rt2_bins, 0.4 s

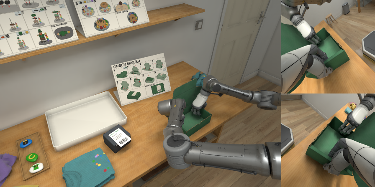R 623 -119 849, -2 -20 -98, 11 97 -20, 4, tips 15 32 133, 19 51 133, 6 52 134, -12 52 130. L 642 95 858, 1 7 -100, 9 99 7, 4, tips 17 -41 133, 24 -61 134, 7 -62 133, -11 -62 130. Base. Camera 174 795 1780, 59 -52 -62, -67 -74 -2

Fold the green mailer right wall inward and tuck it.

0 123 136 144 139 127 147 255 127 128 128 128 128 128 128 128 128 128 128 128 112 135 144 128 127 146 254 127 128 128 128 128 128 128 128 128 128 128 128 128 128 128
